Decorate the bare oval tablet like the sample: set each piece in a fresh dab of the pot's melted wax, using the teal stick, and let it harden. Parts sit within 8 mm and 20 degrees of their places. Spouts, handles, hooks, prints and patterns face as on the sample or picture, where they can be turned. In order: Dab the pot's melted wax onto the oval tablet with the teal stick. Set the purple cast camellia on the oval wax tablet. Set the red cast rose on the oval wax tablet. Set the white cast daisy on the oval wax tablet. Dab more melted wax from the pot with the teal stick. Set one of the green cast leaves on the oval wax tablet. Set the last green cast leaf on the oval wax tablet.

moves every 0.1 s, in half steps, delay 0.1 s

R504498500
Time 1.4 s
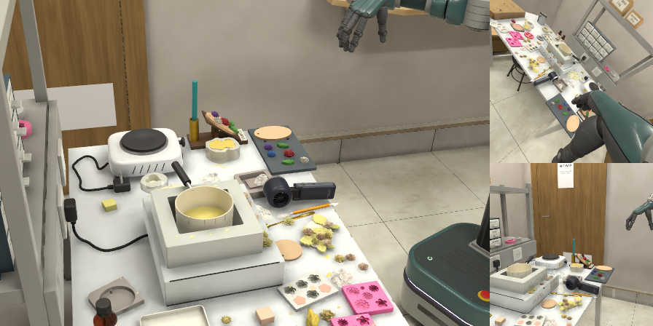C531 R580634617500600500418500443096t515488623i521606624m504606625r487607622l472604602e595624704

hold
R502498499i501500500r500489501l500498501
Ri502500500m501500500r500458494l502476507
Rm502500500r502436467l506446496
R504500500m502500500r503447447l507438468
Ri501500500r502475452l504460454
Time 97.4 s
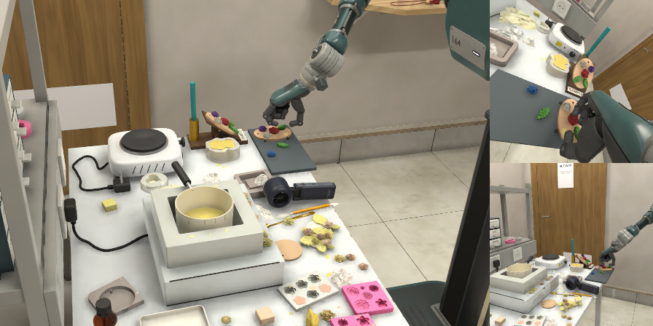C531 R532698623501600500400501499017t517524606i518569608m506544574r490540566l479539560e593607683

R501502469498440501500
R501500469498438501500
R500500472501438502500
R500502472501440502500
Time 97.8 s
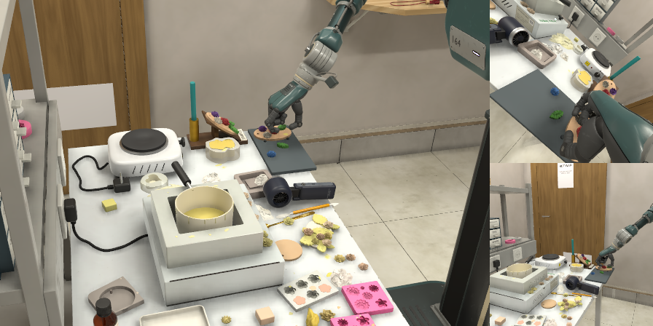C531 R531699617500600500410500457017t517524606i518569608m506544574r490540566l479539560e593605684

R501502474500444500500
R499500478498450501500e477494492
R500500479498454501500
R500500479501460502500
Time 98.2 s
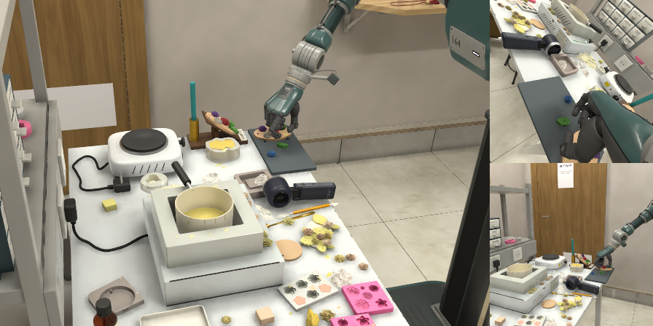C531 R531700612500600500433500426017t517524606i518569608m506544574r490540566l479539560e590605682

R504500482500466500500
R505500488500480500500
hold
hold
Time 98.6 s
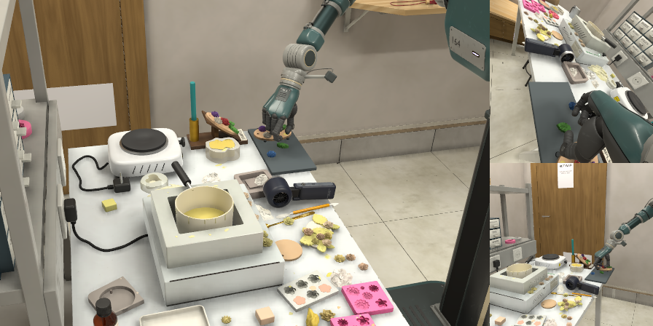C531 R531700610500600500448500414017t517524606i518569608m506544574r490540566l479539560e586605681

hold
hold
hold
hold
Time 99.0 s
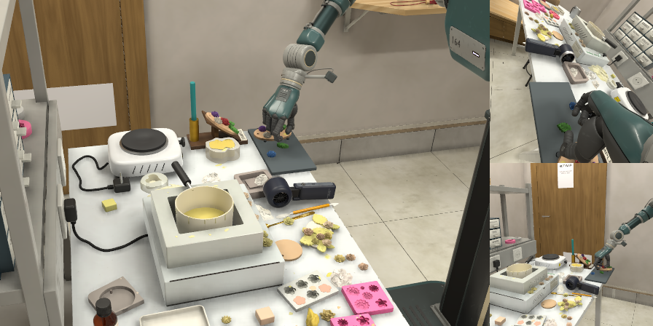C531 R531700610500600500448500414017t517524606i518569608m506544574r490540566l479539560e586605681

R503500496
hold
hold
R503500496
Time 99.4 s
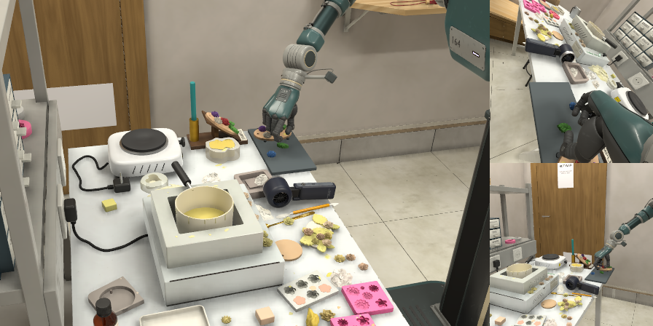C531 R531700610500600500448500414017t517524606i518569608m506544574r490540566l479539560e586605681

R500510496
R499522494
R500528496
R501526497
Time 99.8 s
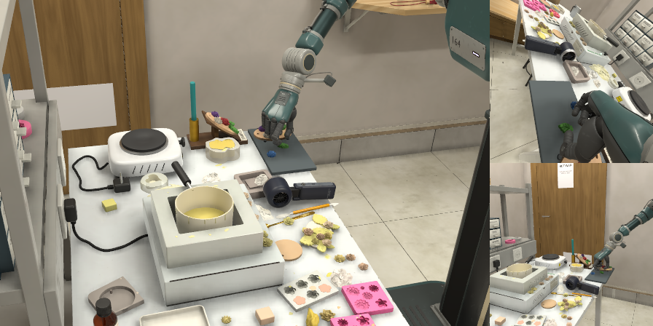C531 R530703609500600500448500414017t517524606i518569608m506544574r490540566l479539560e585607680

R501524497
R503520498
R503512498
hold
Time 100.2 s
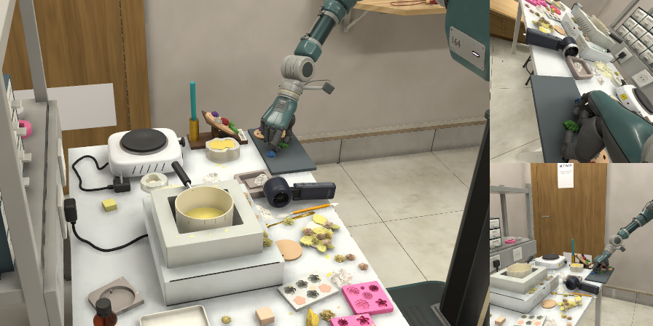C531 R530708609500600500448500415017t517524606i518569607m506544574r490540566l479539560e584610679

Ri499500500
Rt500501500
Rt500503500i500498500
R502500499t501505500i501496501
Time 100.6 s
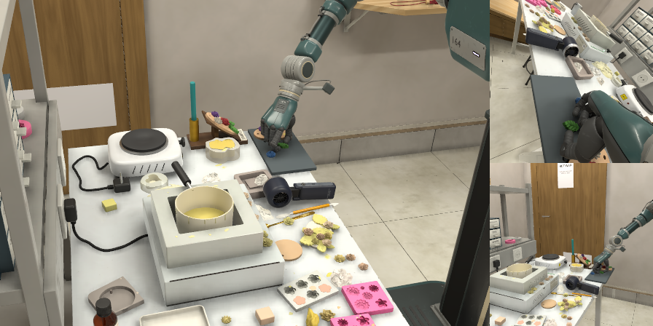C531 R530708609500600500448500414016t517525606i517569607m506544574r490540566l479539560e584610678

R501498502
R501498502i500496500
Rt500502500i500495500
Ri500495500
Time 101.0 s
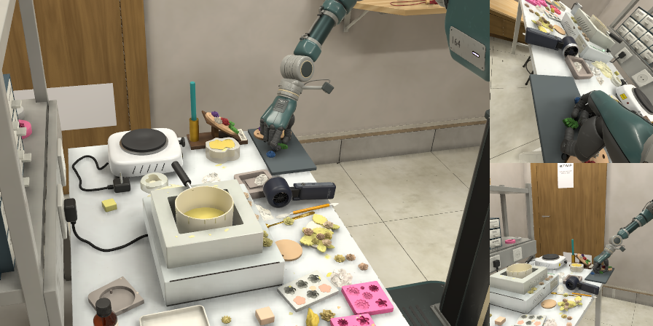C531 R529708610500600500448500414010t518529606i518565608m506544574r490540566l479539560e584610679

Rt500502500i501495500
Rt500499500i500499500
Rt500501499i500498499m500500499r500500499l500500499
R503498498m500500497r500500497l501500497
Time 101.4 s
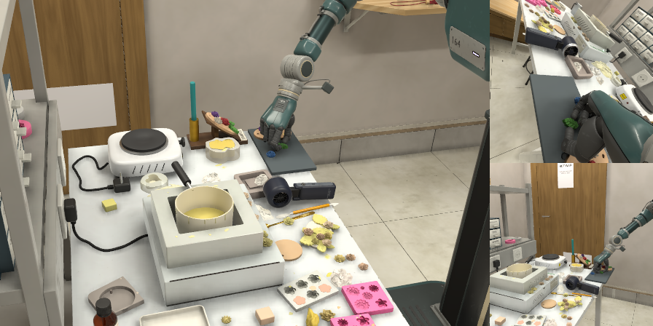C531 R529707610500600500448500414008t518530606i518562608m506544574r490540566l479539560e584609679

R503488496t500504499i500497499
R503476496m500500497r500500497
R503464501m500500497r500500497l500500497
R505460509i500496499m500500497
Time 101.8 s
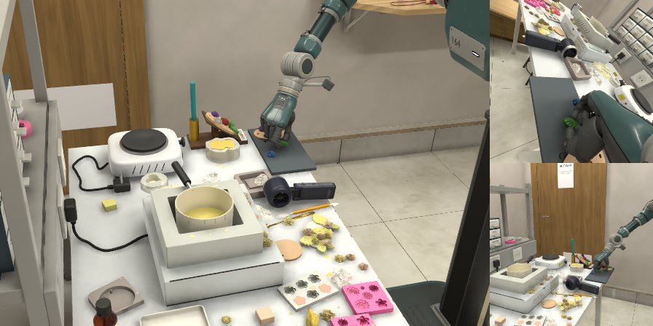C531 R530705610500600500448500414007t518531606i518561608m506544571r490540563l479539557e584608679

R510468529m500500497r500501497l500501498
R515484547i501496498m500500497l500501499
R517498555
R517504550
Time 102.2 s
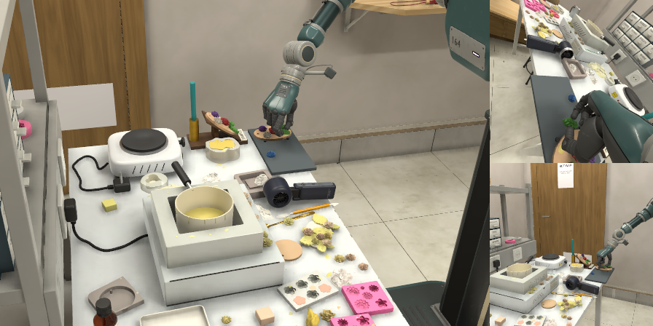C531 R531699617500600500448500414006t518531606i518561608m506544567r490541560l479540554e589603682

R513506539
R509504525
R506500510500502500500
R504498503
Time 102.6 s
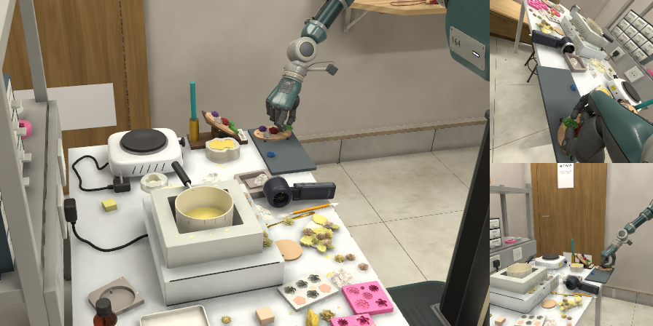C531 R534701625500600500448500414006t518531606i518561608m506544566r490541560l479540554e592600684

hold
hold
R502508495500496500500
R502516495500494500500
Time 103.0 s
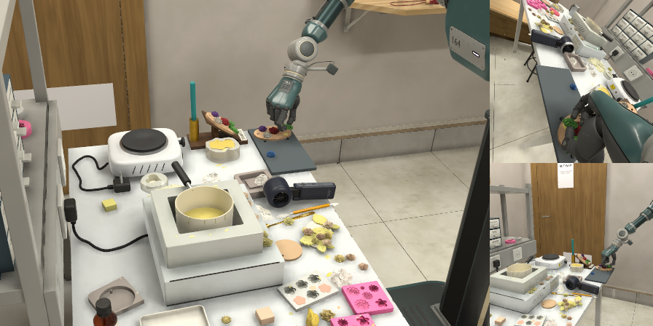C531 R534701625500600500448500415006t518531606i518561608m506544566r490541560l479540554e593599684

R502518495
R503516496
R503514496
R503514496
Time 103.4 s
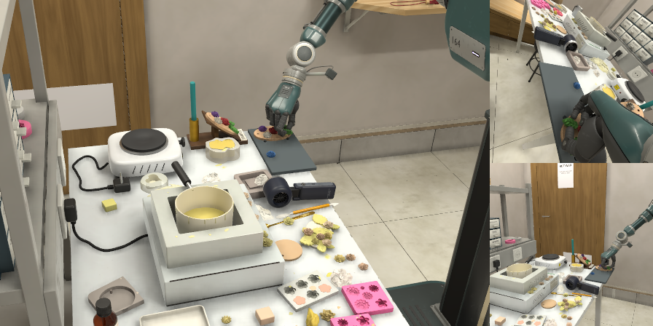C531 R534705625500600500450500414006t518531606i518561608m506544566r490541560l479540554e591602684

R503508496501498502500
hold
hold
Rt500502499i500497499l500501499
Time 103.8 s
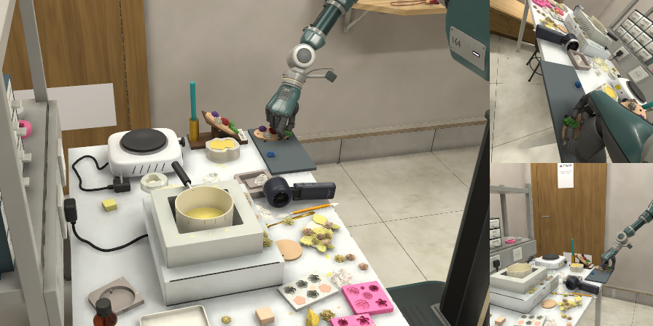C531 R533706625499600500450500413006t518531606i518561607m506544566r490541560l479540554e591603683

R503500498t500501500i500499500l500500499
R503498498t500499500i500501500l500499500
R503498496t500498500i500501500l500499501
R503498496t500497501i500502500
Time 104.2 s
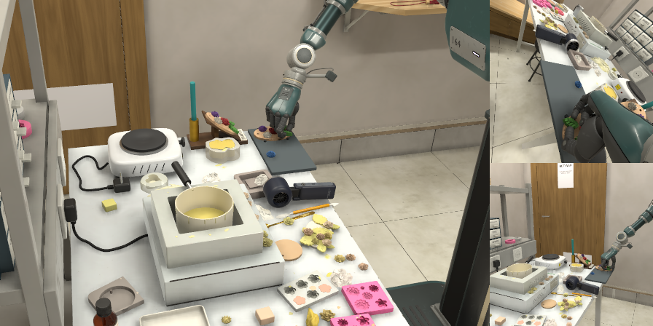C531 R534706625500600500450500413007t518531606i518562608m506544566r490541559l478540554e591603683

R503494496t500497501i500502500
R503484496t499494500i499507500m500500501r500500501
R501470497t499495500m500500504r500499503l501500502
R495456498t499497499m500500506r500498503l501499503
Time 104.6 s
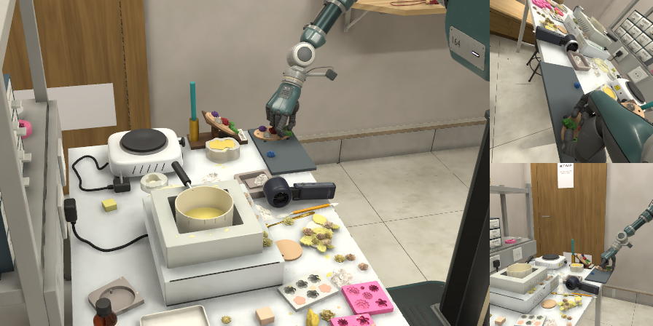C531 R534704625500600500450500413014t517526607i518567608m506544567r490541560l478540554e591602683

R485446502m500500506r500498503
R465440504r500500502l500500502
R443440509m500500502r500500502l500500502
R432442511m500500501
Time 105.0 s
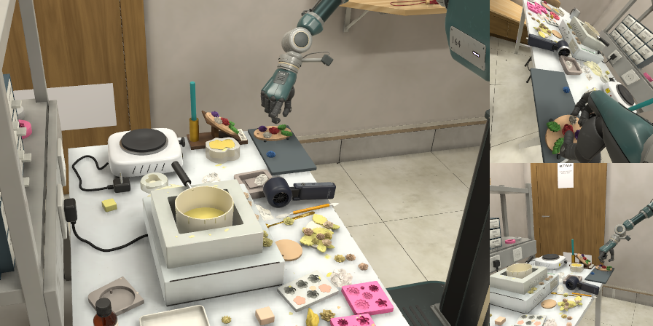C531 R528693626499600500450500413017t517524606i517570608m506544573r491539564l479539558e593598685

R432444511r500500502l500500502
R443450509
R454458508r499501501
R466468505
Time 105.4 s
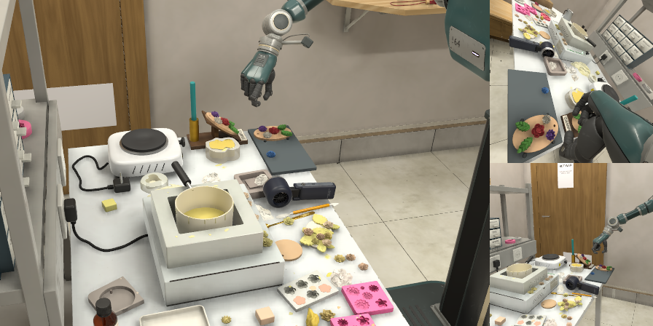C531 R515682628500600500450500413017t517524606i517570608m506544574r491539566l479539560e590599684

R477478504
R489488501
hold
hold
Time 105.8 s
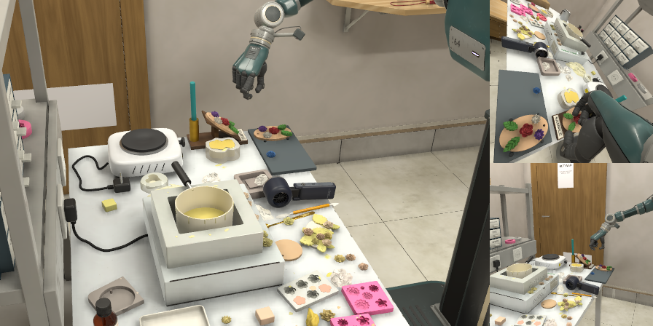C531 R510678629500600500450500413017t517524606i517570608m506544574r490540566l478539560e589599683

hold
hold
hold
hold
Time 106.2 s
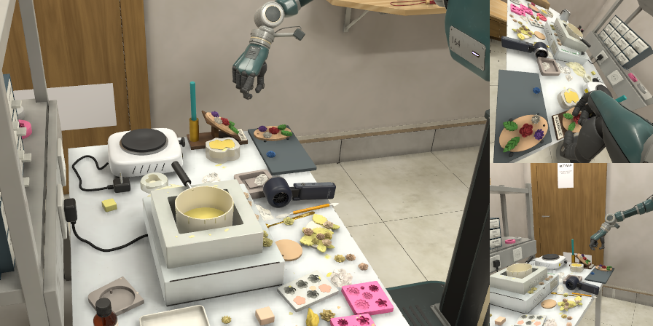C531 R510678629500600500450500413017t517524606i517570608m506544574r490540566l478539560e589599683

hold
hold
hold
hold
